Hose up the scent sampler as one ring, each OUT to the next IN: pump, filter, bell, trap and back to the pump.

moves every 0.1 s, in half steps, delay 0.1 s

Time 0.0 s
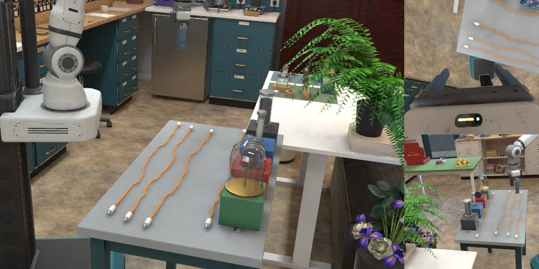C522 R492589694501600500514500401110e416497651

hold
R500504500
R500512500e500512500
R500526500e500528500
R500538500e500542500
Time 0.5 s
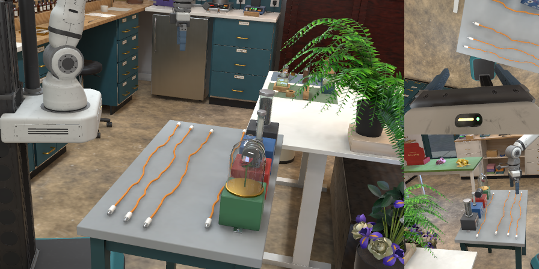C522 R492590694501600500514500401110e417498651

R500548500e500546500
R500556500e503546501
R500552500e503544501
R500544500e500542500
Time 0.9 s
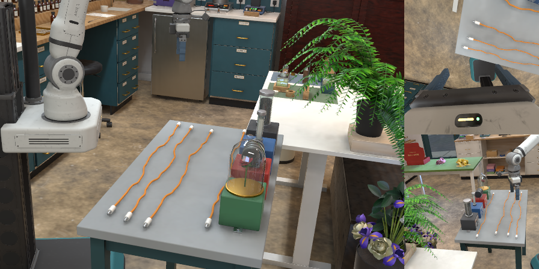C522 R492601694501600500514500401110e417507651

R500542500e500542500
R500540500e500542500
R500542500e500542500
R500542500e500542500
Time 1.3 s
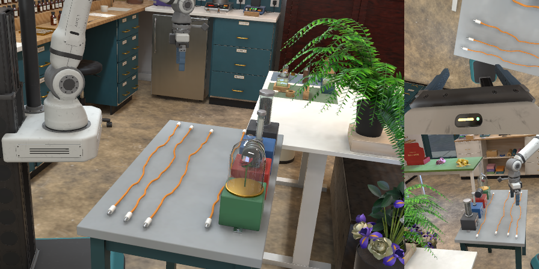C522 R492609694501600500514500401110e417515651

R499542498e500542500
R500542500e500542500
R500540500e497542499
R498542501e500544500
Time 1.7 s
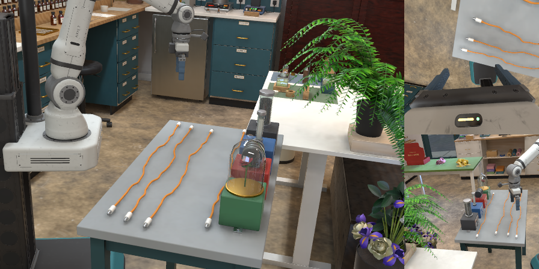C522 R492618694501600500514500401110e417524651

R500540500e497544499
R500540500e499544498
R500534500e497544499
R500522500e497534497
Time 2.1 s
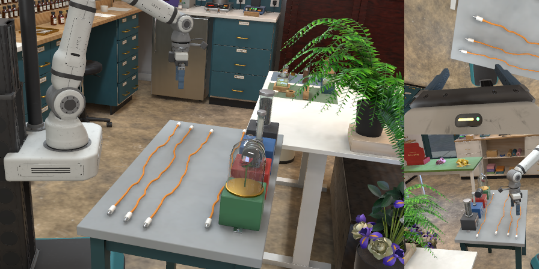C522 R492627694501600500514500401110e417533651

R500508500
hold
hold
hold
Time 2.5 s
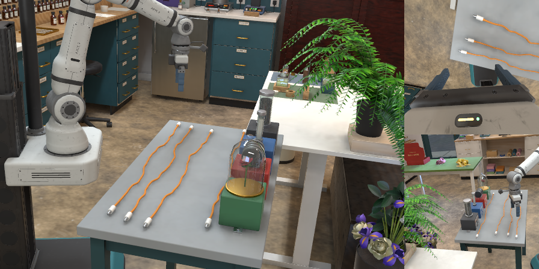C522 R492628694501600500514500401110e416537651

R500502500
R502502499500498500460
R510506498500494500460
R525512499501488497460
R546524498500478496460
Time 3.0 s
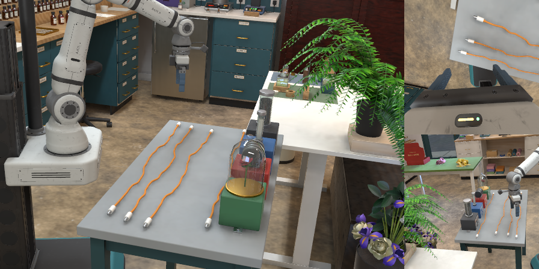C522 R494629694501600500516500401096e417537651

R568534498502466493460
R593546497504452492460
R609552496505444492460
R619556494507440489462
